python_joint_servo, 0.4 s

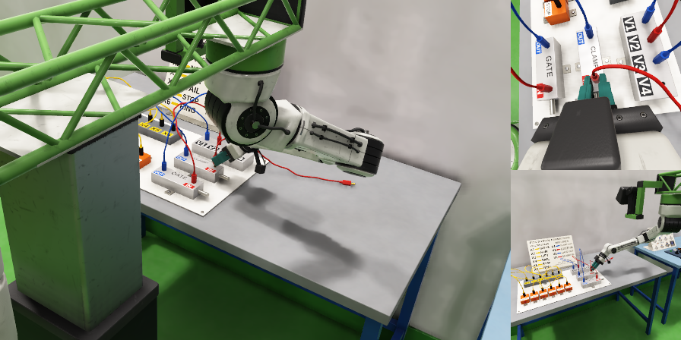R joints 35 64 -114 110 65 -34 -10, 750 304 925, 0 71 -71, 100 -1 0, 15. Torso joints 548. Base. Camera -507 -481 1813, 75 39 -53, 51 -86 8
arm.servo_j([0.607, 1.124, -1.983, 1.918, 1.129, -0.595, -0.174])
arm.gripper.move(0.015)
torso.move(0.548)
base.move(0.000, 0.000, 0.000)

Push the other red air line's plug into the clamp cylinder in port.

arm.servo_j([0.604, 1.117, -1.988, 1.905, 1.130, -0.589, -0.184])
arm.gripper.move(0.000)
